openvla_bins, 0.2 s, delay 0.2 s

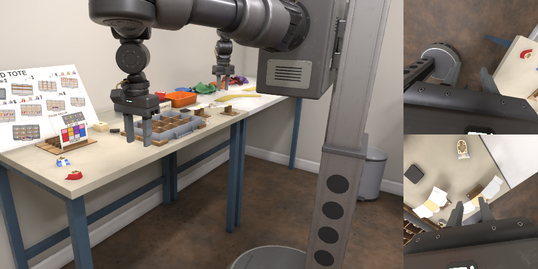R 111 -245 1585, -1 94 33, 89 -14 44, 36. L -164 13 778, -1 94 33, -87 -17 47, 46. Base. Camera 425, 1 -94 -33

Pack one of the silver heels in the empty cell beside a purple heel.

128 128 128 128 128 128 82 128 128 128 128 128 128 106 128 128 121
